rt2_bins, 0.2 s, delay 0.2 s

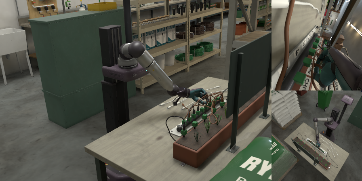R 647 89 78, 91 9 -39, -8 100 5, 0, tips 17 36 106, 19 57 108, 7 45 63, -10 43 56, -22 42 51. Base. Camera 1397 -1398 845, -62 68 -38, 75 66 -6

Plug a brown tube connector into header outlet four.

0 127 128 123 129 129 128 255 128 128 128 128 128 128 128 128 128 128 128 128 128 128 128 128 128 128
